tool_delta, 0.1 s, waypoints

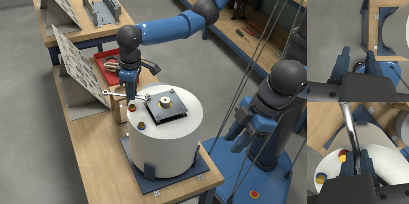R -68 688 755, 0 100 -1, 21 1 98, 13. L 216 609 483, -37 93 -8, -22 0 98, 30. Base. Camera 1691, 1 69 72, 100 -1 0

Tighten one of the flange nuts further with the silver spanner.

R497512500499499519487 L499502499500499501500 B500500500
